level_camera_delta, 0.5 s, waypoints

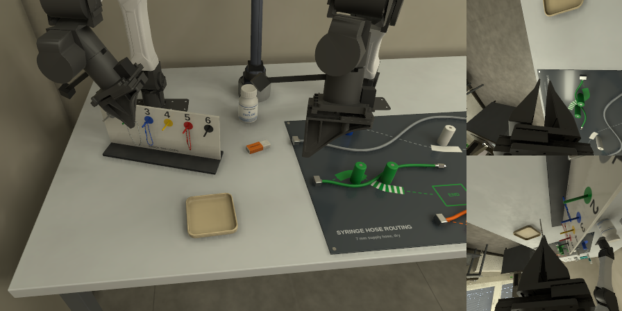R -215 424 562, 51 85 -9, 18 0 98, 0. L 130 384 438, -1 95 -32, 24 32 92, 16. Camera 566, 0 67 74, 100 -1 0

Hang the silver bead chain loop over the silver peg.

R421500525503500533500 L500500500500500500499
